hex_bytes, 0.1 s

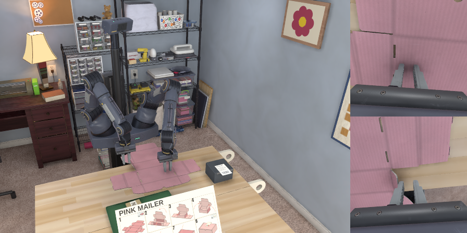R -277 1059 1476, 0 100 0, -94 0 -35, 20. L -36 1105 1465, 0 100 0, -93 0 -36, 20. Base. Camera 1120, 0 46 89, 100 -1 0

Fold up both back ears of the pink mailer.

80276F819800800800D06800800800800800800D0C800800800
